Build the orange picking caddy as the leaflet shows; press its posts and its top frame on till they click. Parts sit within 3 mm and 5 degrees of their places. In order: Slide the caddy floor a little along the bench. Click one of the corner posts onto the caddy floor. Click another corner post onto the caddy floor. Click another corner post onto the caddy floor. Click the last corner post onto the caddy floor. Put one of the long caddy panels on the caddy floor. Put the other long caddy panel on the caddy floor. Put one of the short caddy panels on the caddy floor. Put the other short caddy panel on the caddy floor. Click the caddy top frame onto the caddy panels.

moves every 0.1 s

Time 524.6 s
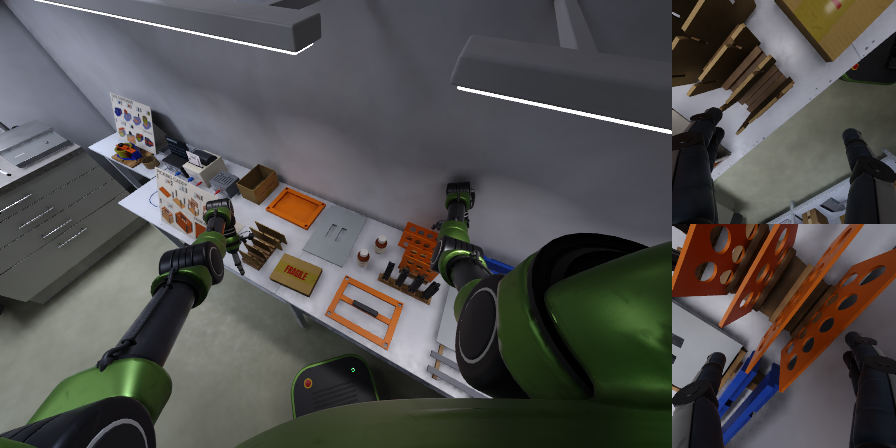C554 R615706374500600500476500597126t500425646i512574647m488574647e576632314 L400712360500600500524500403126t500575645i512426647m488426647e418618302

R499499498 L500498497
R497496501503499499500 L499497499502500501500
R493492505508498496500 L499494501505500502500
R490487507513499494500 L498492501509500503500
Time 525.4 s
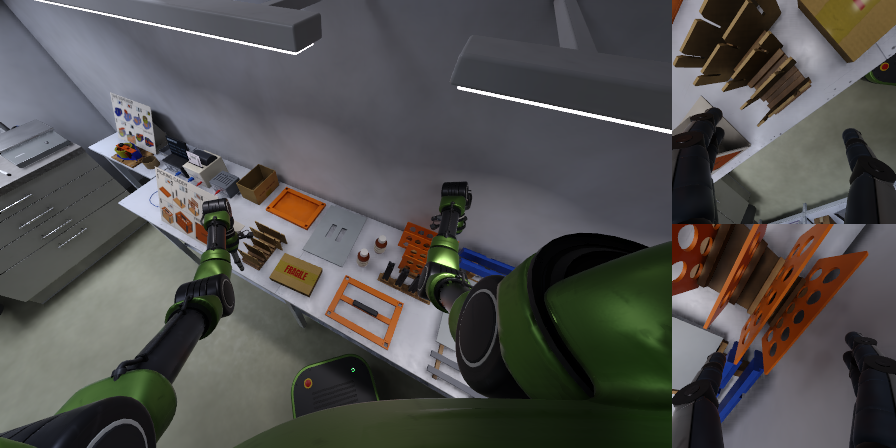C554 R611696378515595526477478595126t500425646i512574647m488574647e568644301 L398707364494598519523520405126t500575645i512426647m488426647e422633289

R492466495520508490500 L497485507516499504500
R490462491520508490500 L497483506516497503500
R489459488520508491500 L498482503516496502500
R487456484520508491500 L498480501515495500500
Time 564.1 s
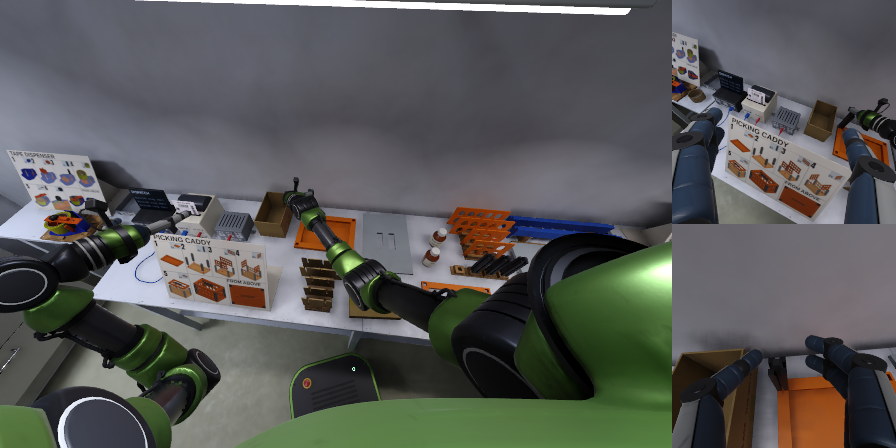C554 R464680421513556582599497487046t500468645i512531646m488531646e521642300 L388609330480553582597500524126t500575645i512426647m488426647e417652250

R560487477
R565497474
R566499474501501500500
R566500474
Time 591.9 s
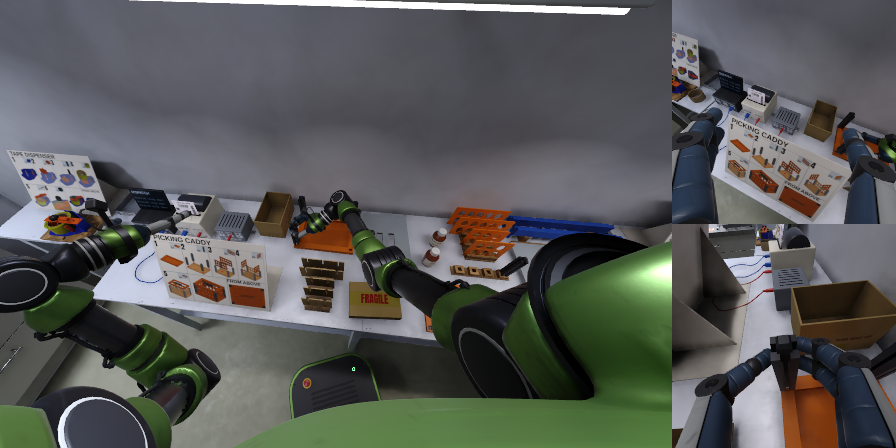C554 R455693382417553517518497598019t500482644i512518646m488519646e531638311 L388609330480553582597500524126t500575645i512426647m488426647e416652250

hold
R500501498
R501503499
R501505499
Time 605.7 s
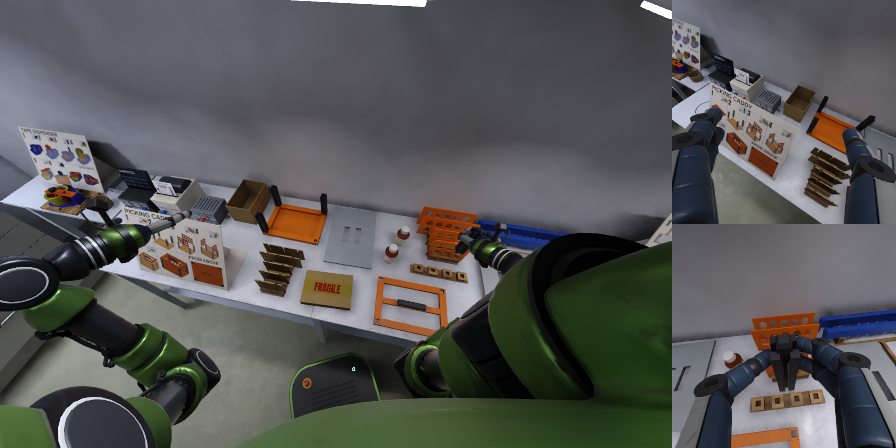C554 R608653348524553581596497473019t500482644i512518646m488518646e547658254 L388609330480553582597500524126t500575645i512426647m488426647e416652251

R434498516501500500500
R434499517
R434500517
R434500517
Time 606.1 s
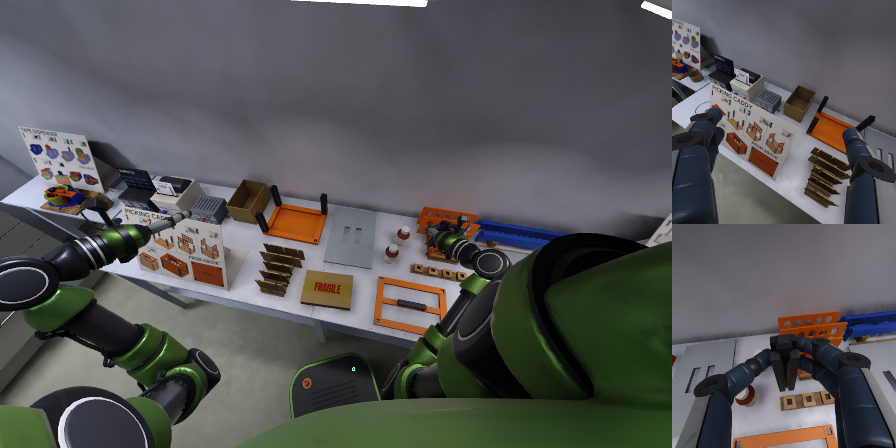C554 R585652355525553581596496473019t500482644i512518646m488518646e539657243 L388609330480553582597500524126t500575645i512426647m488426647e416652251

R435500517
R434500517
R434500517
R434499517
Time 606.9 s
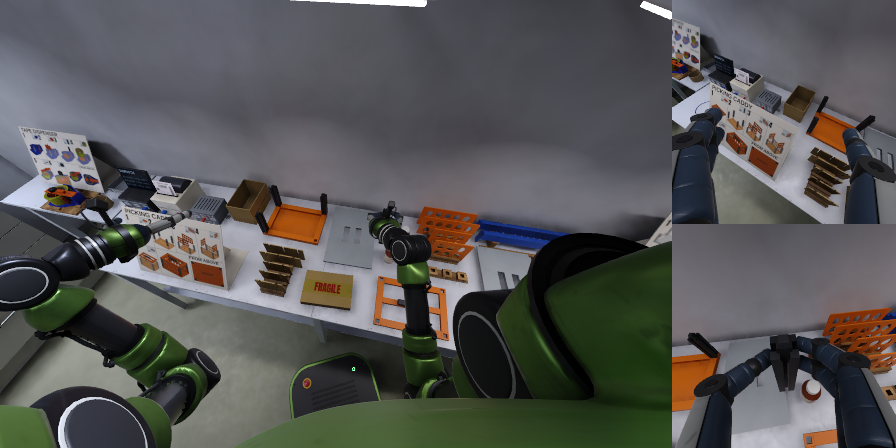C554 R538652368525553581596496473019t500482644i512518646m488518646e551657239 L388609330480553582597500524126t500575645i512426647m488426647e416652251

R434500518500500501500t500531484i500469485
R434499517
R434499517
R434499517
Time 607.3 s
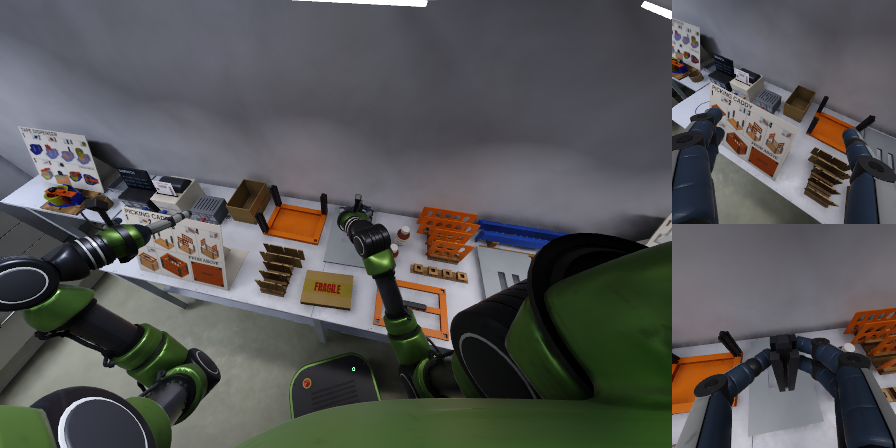C554 R515653374526553581596496472019t500482644i512518646m488518646e550658252 L388609330480553582597500524126t500575645i512426647m488426647e416652251

R434499517
R434499517
R435504516
R438512516
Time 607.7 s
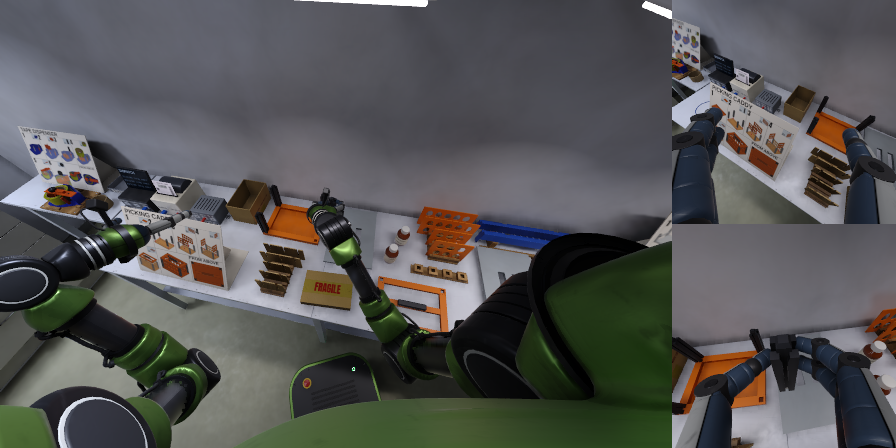C554 R492653381526553581596497472019t500482644i512518646m488518646e541657266 L388609330480553582597500524126t500575645i512426647m488426647e416652250

R446527513
R457542511
R473555506
R486561503
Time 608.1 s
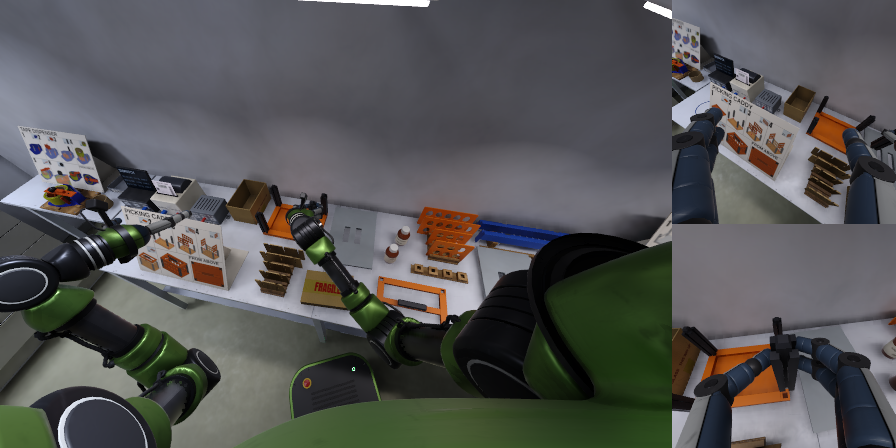C554 R475666385526553581596496472019t500482644i512518646m488518646e534656272 L388609330480553582597500524126t500575645i512426647m488426647e417652250

R496560500
R501554499
R502544498
R502535499
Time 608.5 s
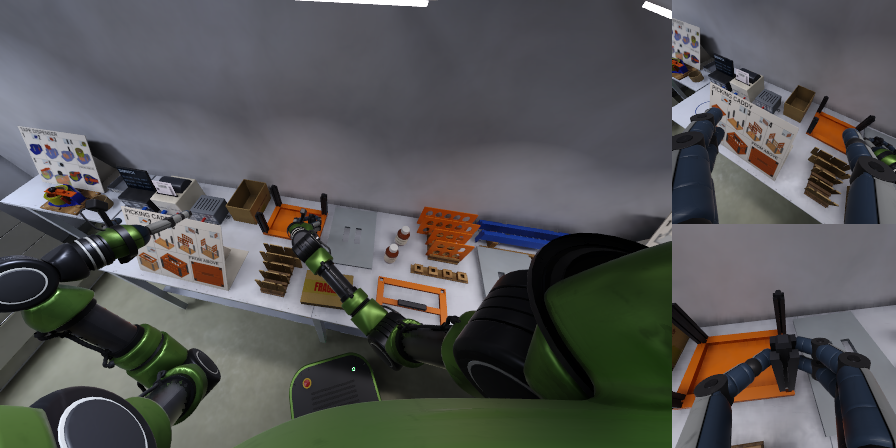C554 R474685386525553581596497472019t500482644i512518646m488518646e535656271 L388609330480553582597500524126t500575645i512426647m488426647e416652250

R502524499500500500500
R501515499
R501508499
hold
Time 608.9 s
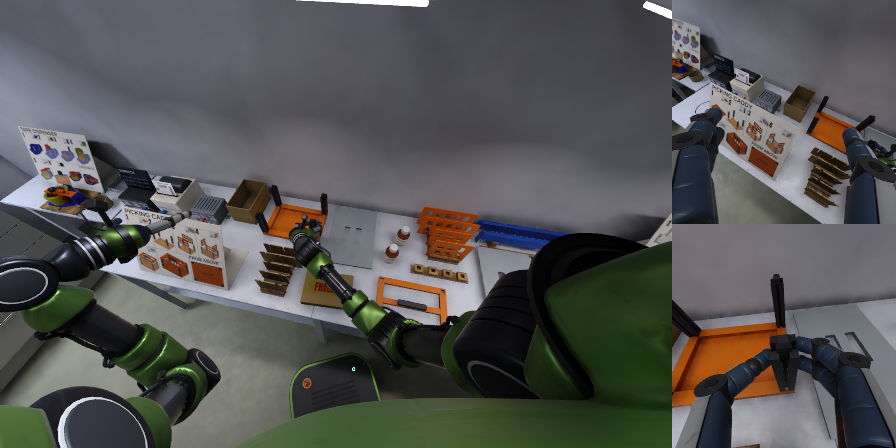C554 R474692386525553581596497472019t500482644i512518646m488518646e535656271 L388609330480553582597500524126t500575645i512426647m488426647e417652250

R501502499
hold
hold
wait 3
R502498499
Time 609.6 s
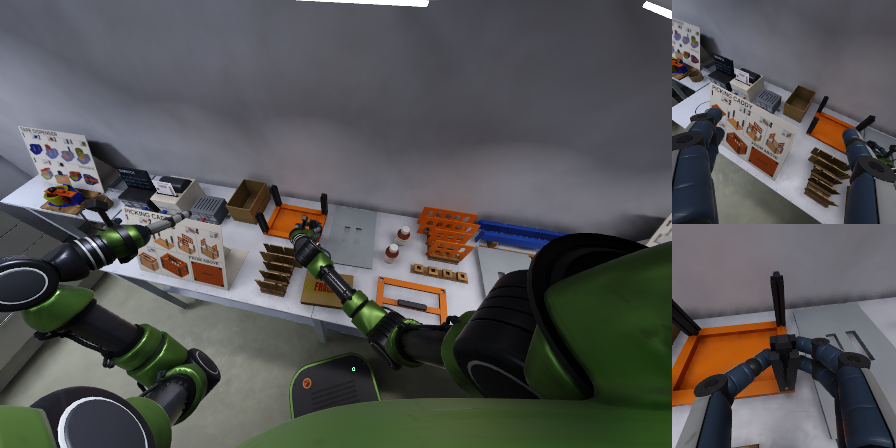C554 R474693386525553581596497472019t500482644i512518646m488518646e535656271 L388609330480553582597500524126t500575645i512426647m488426647e416652250

R503498499t500530485i500469484m500473487
hold
hold
hold
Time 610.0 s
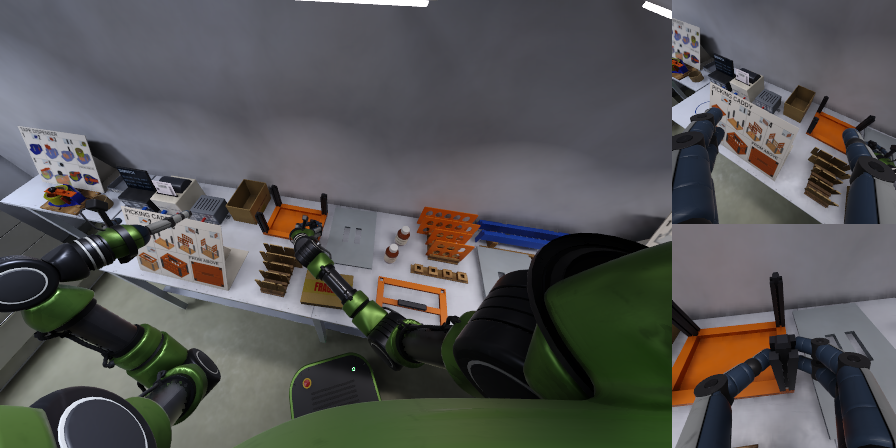C554 R474692386525553581596497472019t500482644i512518646m488518646e535656271 L388609330480553582597500524126t500575645i512426647m488426647e416652250

hold
R502500500
R502501501501499499500
R503501501
R502501501
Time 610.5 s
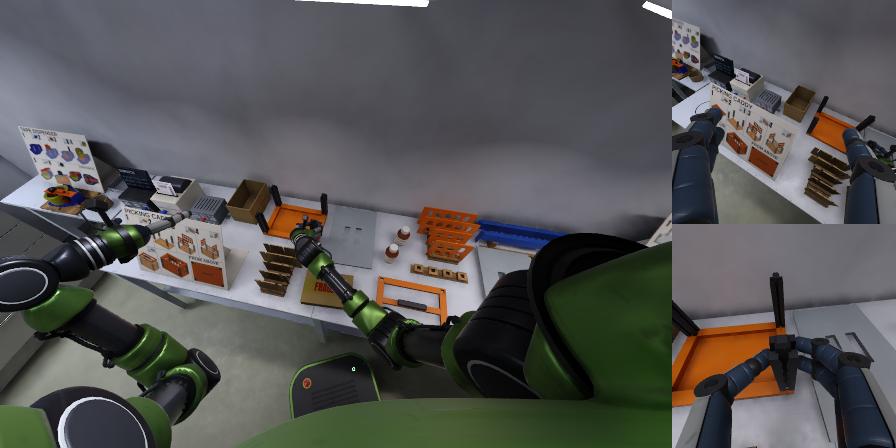C554 R475693386525552582596496473019t500482644i512518646m488518646e535656271 L388609330480553582597500524126t500575645i512426647m488426647e416652250

R502503500
R501505499
R501506499
R501506499
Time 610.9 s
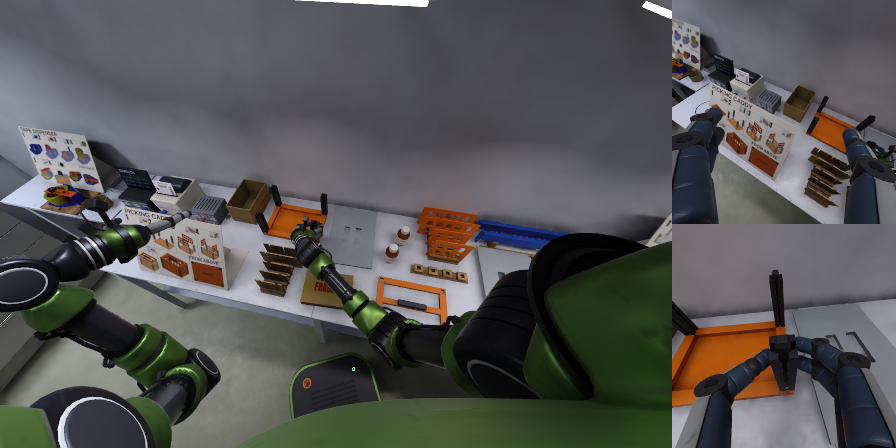C554 R475695386525552582596496473019t500482644i512518646m488518646e535656271 L388609330480553582597500524126t500575645i512426647m488426647e416652250

R501506499
R501506499
R501506499
R501506499
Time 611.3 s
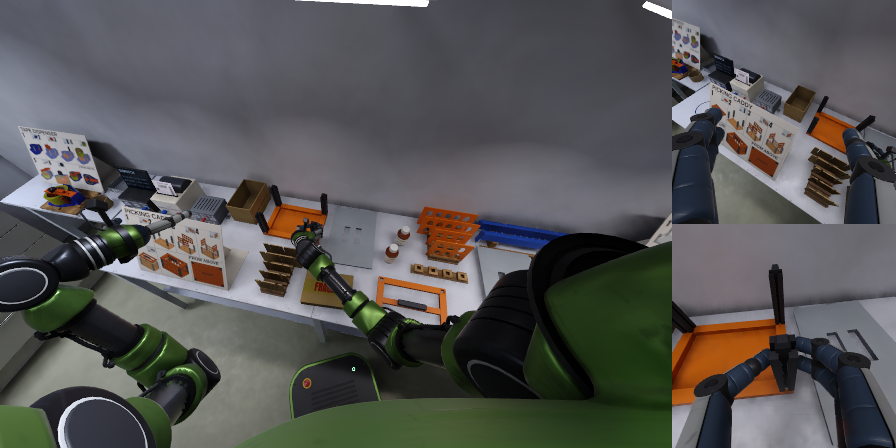C554 R475697386525552582596496473019t500482644i512518646m488517646e535656272 L388609330480553582597500524126t500575645i512426647m488426647e417652250

R501506499
R501506498
R502508498
R502511498
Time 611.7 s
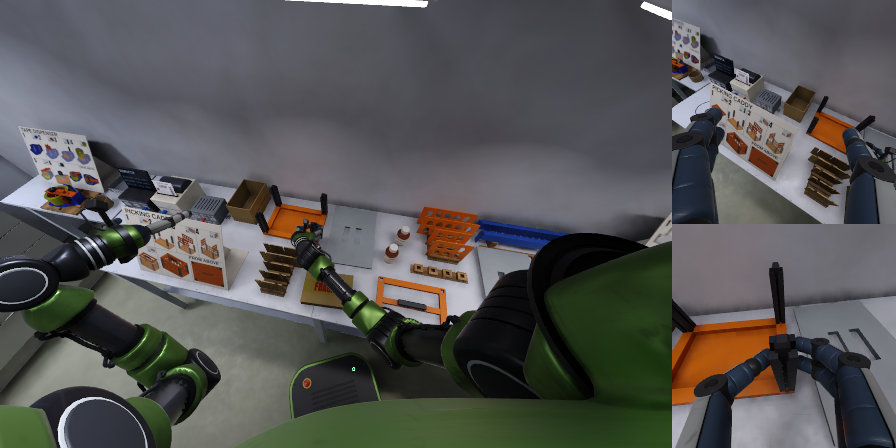C554 R474698387525551582596496473019t500482644i512518646m488517646e534656272 L388609330480553582597500524126t500575645i512426647m488426647e416652251

R502513498
R502514498
R502514498t500533481i500472487m500474488
R502500500499500500500
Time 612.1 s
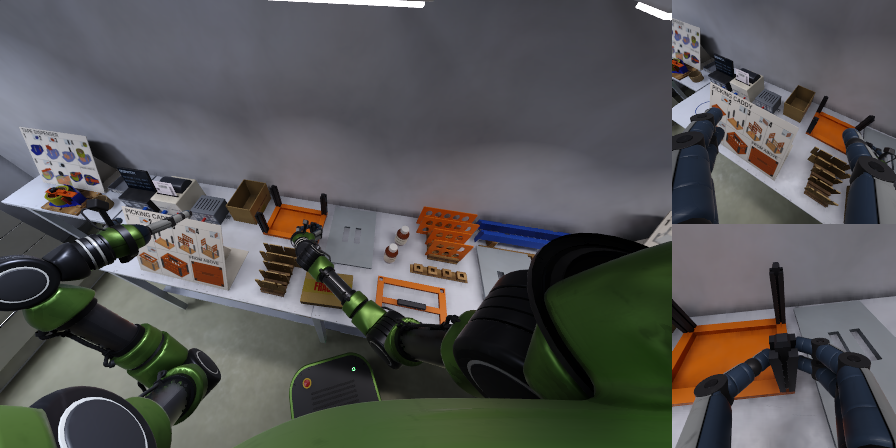C554 R474698387525550583596497473019t500482644i512518646m488518645e534656273 L388609331480553582597500524126t500575645i512426647m488426647e416652252

hold
hold
hold
hold
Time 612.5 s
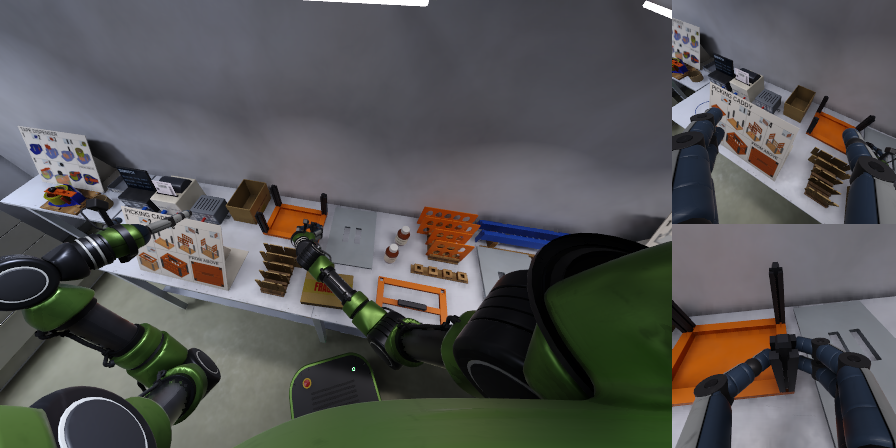C554 R475698386525551582596496473019t500482644i512518646m488518646e535656272 L388609330480553582597500524126t500575645i512426647m488426647e416652251

hold
R502500499499500500500t500518492i500485494m500486495
R502499499t500501500i500499500m500499500
Rt500499500i500501500m500501500
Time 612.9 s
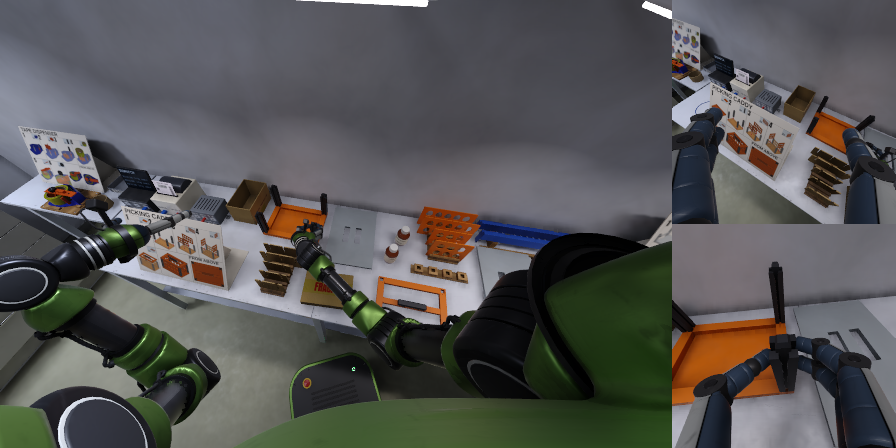C554 R475698386525552582596496473020t500481644i512519646m488518646e534656272 L388609330480553582597500524126t500575645i512426647m488426647e416652251

R502498499t500498500i500503500m500503500
R502490499t500497500i500503500m500503500
R502479499t500495500i500506500m500506500
R502466499t500494500
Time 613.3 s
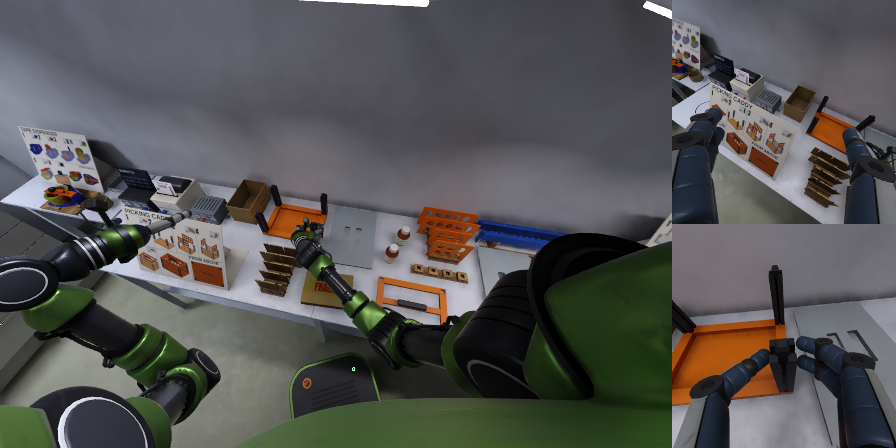C554 R475695386525552582596496473028t500477644i512522646m488522646e535656271 L388609330480553582597500524126t500575645i512426647m488426647e417652250

R504458499499501501500t500496500
R516454500499505502500t500498501m500502501
R531458502498509503500
R549471503498514505500
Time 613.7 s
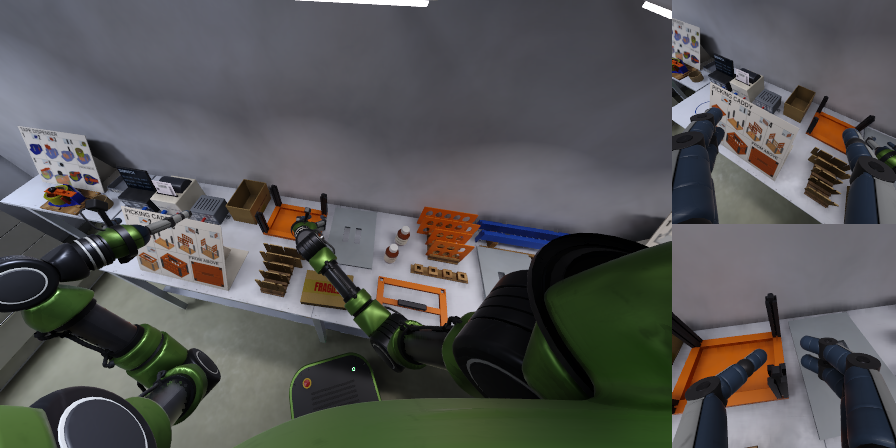C554 R479681386527554580595497469036t500473645i512526646m488526647e537656270 L388609330480553582597500524126t500575645i512426647m488426647e417652250

R560485504497517506500
R567495504497519507500
R569498504497520507500
R569499504497520507500
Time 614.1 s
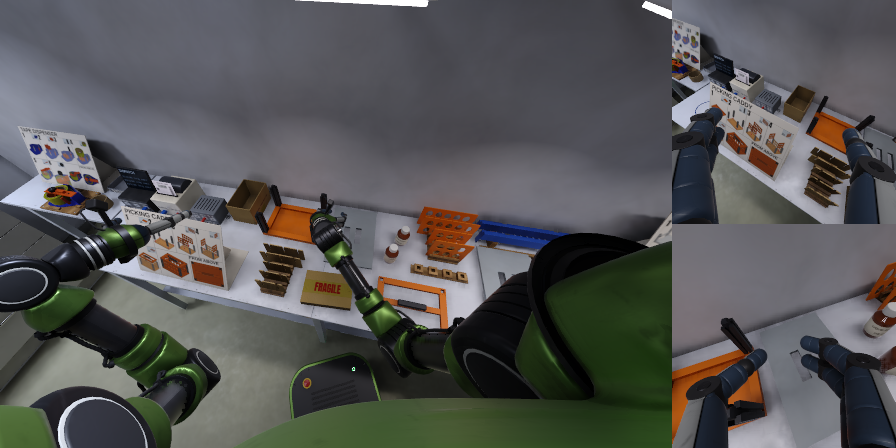C554 R501677388539559571586503450036t500473645i512526646m488526647e541657267 L388609330480553582597500524126t500575645i512426647m488426647e416652250

R568499504497520506500
R568499504497520506500
R568499504497520506500
R569499504497520507500
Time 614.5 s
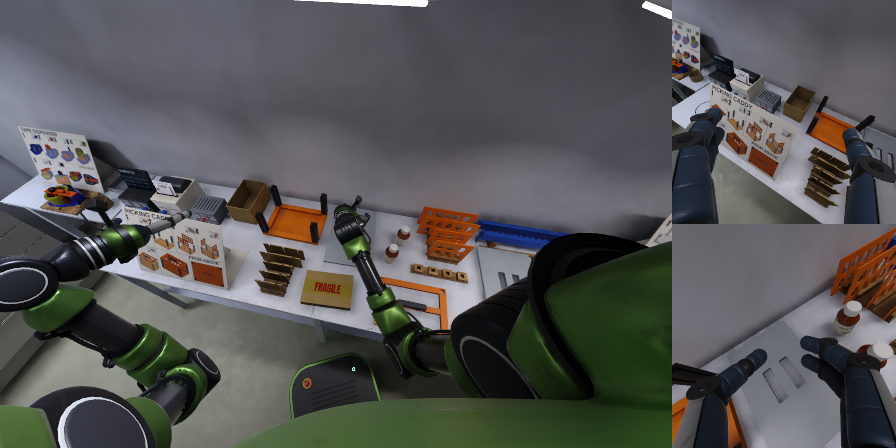C554 R525677389549565558572507431036t500473645i512526646m488526647e544658267 L388609330480553582597500524126t500575645i512426647m488426647e416652250

R569499504497520507500
R569499504497520507500
R569498504497520506500
R568498505497520506500
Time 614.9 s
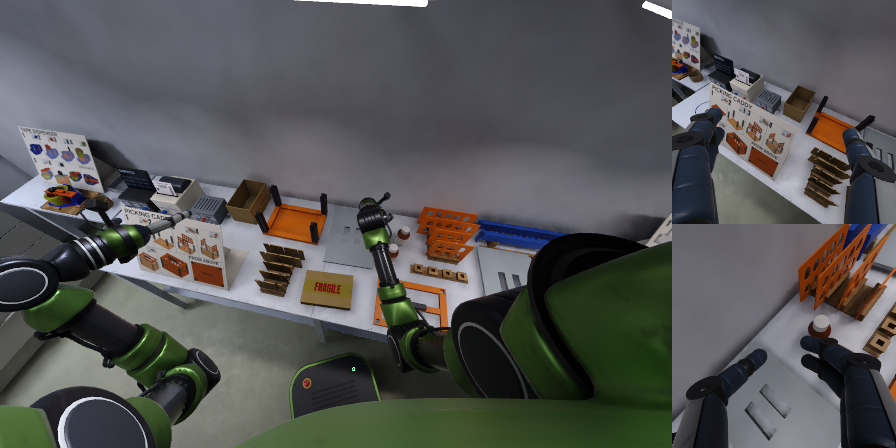C554 R549677390555572542552510415036t500473645i512526646m488526647e546657269 L388609330480553582597500524126t500575645i512426647m488426647e416652250

R568498505497520507500
R568499504497520507500
R569498504497520507500
R569499504497519506500
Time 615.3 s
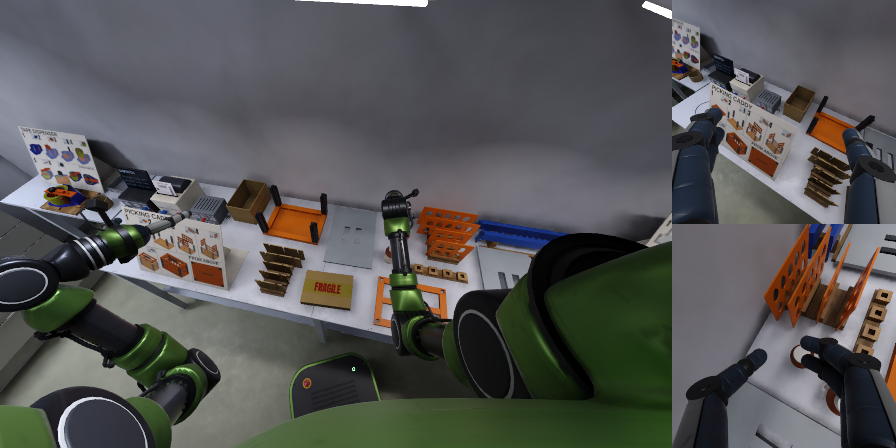C554 R573677392557578526530510405036t500473645i512526646m488526647e548656276 L388609330480553582597500524126t500575645i512426647m488426647e416652250

R570499504497519507500
R569499505497519507500
R569498504497520507500
R568499504497520506500
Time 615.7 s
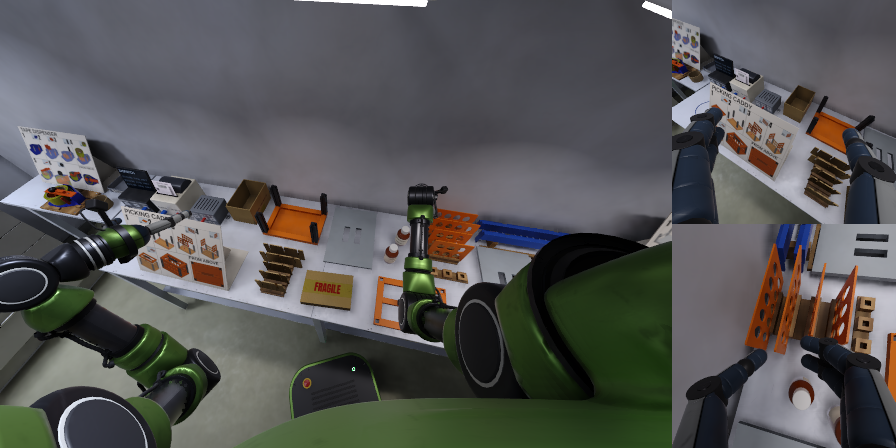C554 R597677393554584510506508400036t500473645i512526646m488526647e554653287 L388609330480553582597500524126t500575645i512426647m488426647e416652250

R567501504497519506500
R559508503497516505500
R548516502498513505500
R531522501499509503500
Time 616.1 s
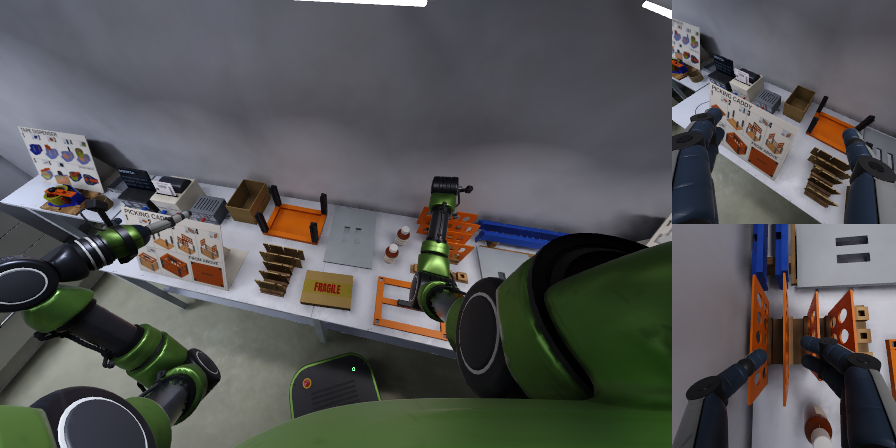C554 R618680394548588496485504401036t500473645i512526646m488526647e562647298 L388609330480553582597500524126t500575645i512426647m488426647e416652250

R517524500
R506520499500502500500
R502513499
R500507499
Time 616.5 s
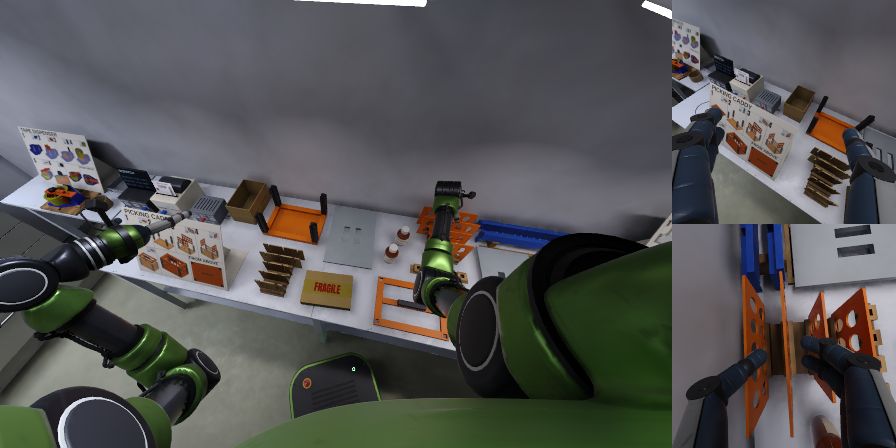C554 R622688394547588493480503402036t500473645i512526646m488526647e564646299 L388609330480553582597500524126t500575645i512426647m488426647e416652250

R500504499
hold
hold
hold
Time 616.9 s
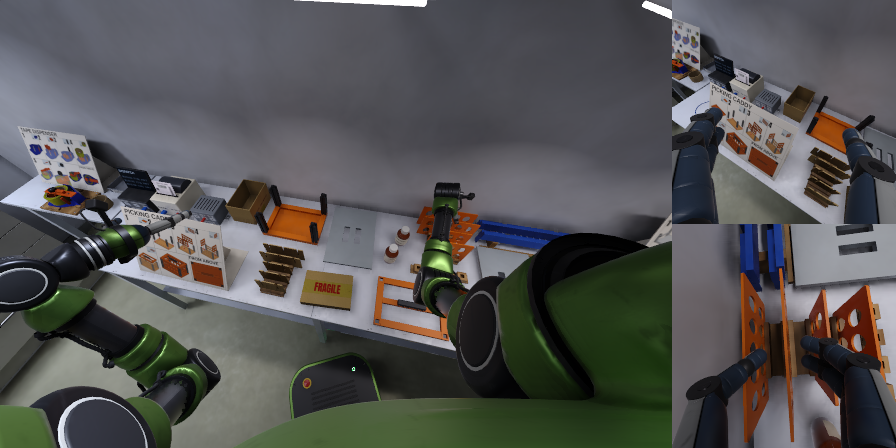C554 R622689394547588493480503402036t500473645i512526646m488526647e564646299 L388609330480553582597500524126t500575645i512426647m488426647e416652250

hold
hold
R499499499
hold
R499499498
R499499498
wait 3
R500508499t500505500i500496500m500494500
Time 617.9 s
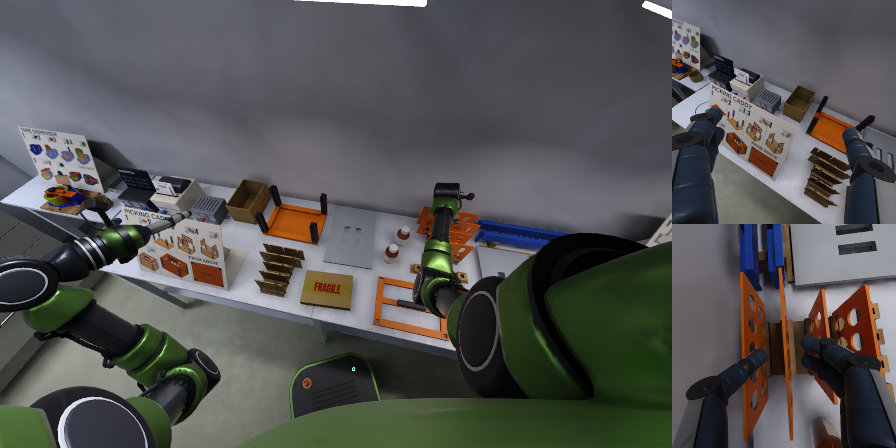C554 R622689394547588493480503402036t500473645i512526646m488526647e564646299 L388609330480553582597500524126t500575645i512426647m488426647e416652250

R500516499
R500523499t500505500i500496500m500494500
R500523499t500505500i500496500m500494499
R500519499t500505500i500496500m500494500
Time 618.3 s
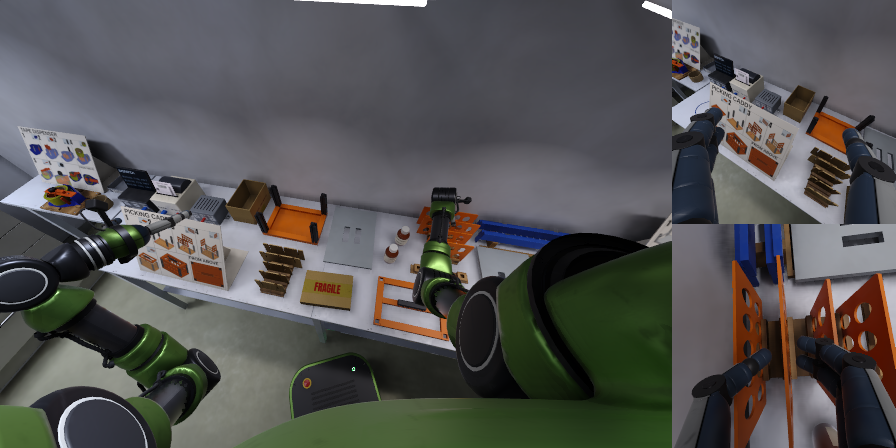C554 R622696394547588493480503402025t500478645i512522646m488520647e564646299 L388609330480553582597500524126t500575645i512426647m488426647e416652250

R500513499t500505500i500496500m500494500
R500507498t500505500i500496500m500495500
R500502498501500500500t500505500i500496500m500494500
Rt500505500i500496500m500494500
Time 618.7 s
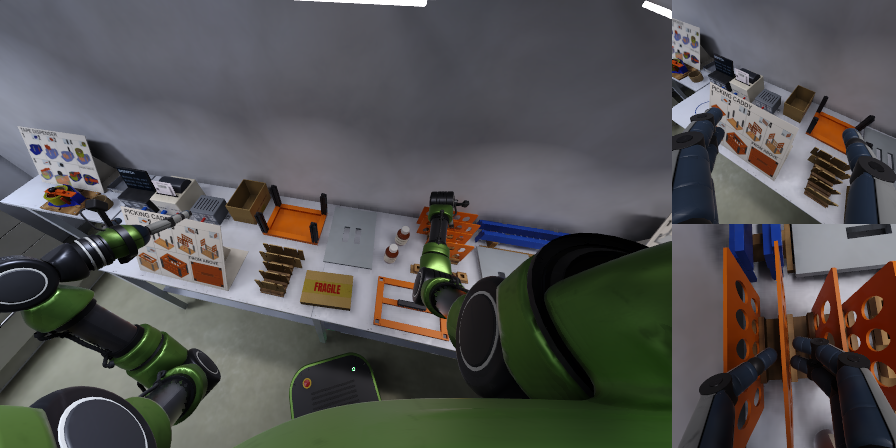C554 R622699394547588493480503402013t500485645i512517646m488513647e564646299 L388609330480553582597500524126t500575645i512426647m488426647e416652250

Rt500505500i500496500m500495500
R500499499t500505500i500496500m500494500
Rt500505500i500496500m500494500
Rt500503500i500496500m500499499
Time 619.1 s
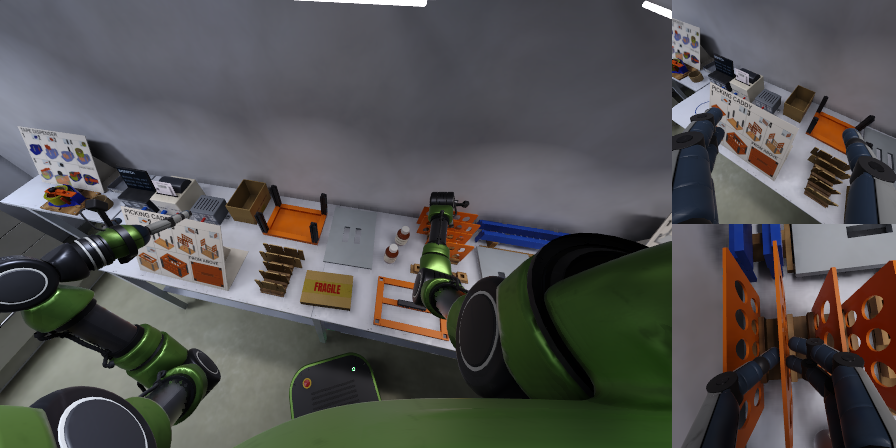C554 R622699394547588494480504402004t500489646i512513646m488508648e564646299 L388609330480553582597500524126t500575645i512426647m488426647e416652250

Rt500500499i500496500
Rt500499499i500496500
Ri500496500
R500498499i500495500
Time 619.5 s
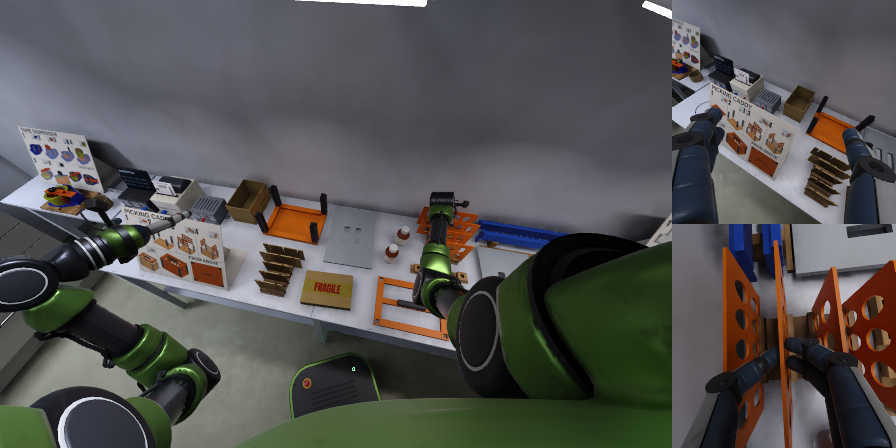C554 R622699394547588494480504402003t500489645i512509646m488509646e564646299 L388609330480553582597500524126t500575645i512426647m488426647e416652250

R500495499i500500499
R500487499499500500500t500514494i500491496m500490496
R500477499498501501500t500526485i500482490m500480490
R500464500495503501500t500533477i500474485m500474485
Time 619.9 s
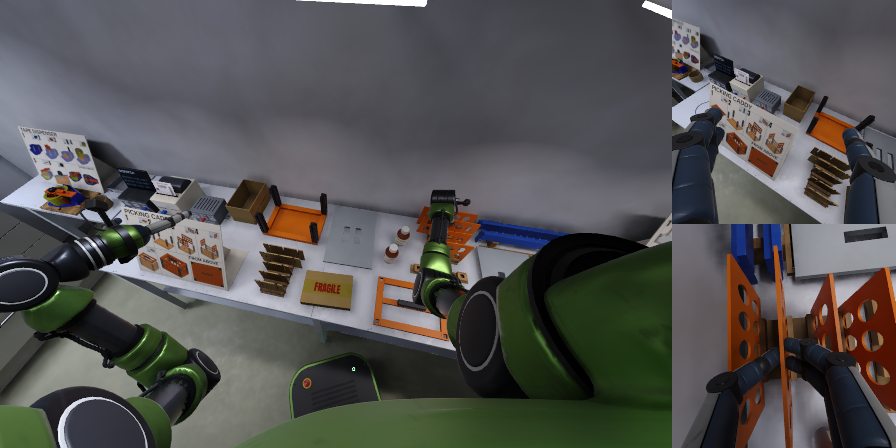C554 R622696394546588493480502402000t500491644i512507646m488507646e564646299 L388609330480553582597500524126t500575645i512426647m488426647e416652250

R500453500491505502500t500531479m500474485
R500441501489506502500i500474485
R498434501488506503500t500529481
R494432500492502502500
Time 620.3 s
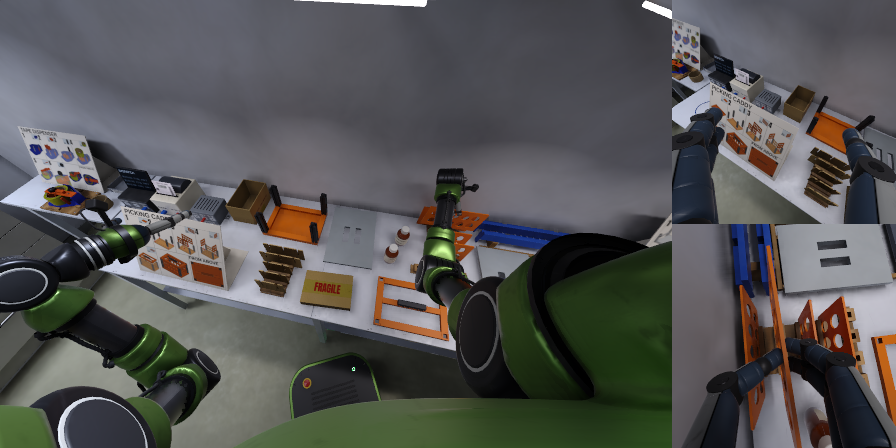C554 R622678394543588480474491404000t500493643i512507646m488507646e566641307 L388609330480553582597500524126t500575645i512426647m488426647e416652250

R487434499495496501500
R475447497498488500500
R464461497499482500500
R455478496500478500500
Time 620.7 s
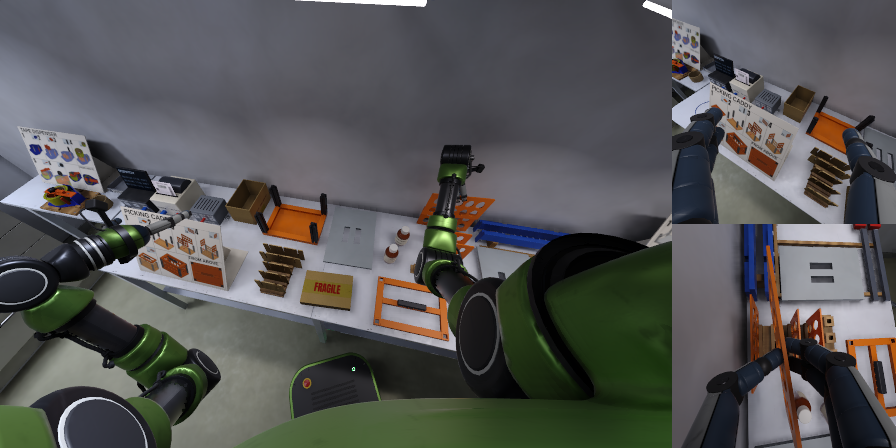C554 R615659394545587481485487402000t500493643i512507646m488507646e564639310 L388609330480553582597500524126t500575645i512426647m488426647e416652250

R451489497500476501500
R450496497500475501500
R451499497499475501500t500528481i500473484m500473484
R451499498500475500500
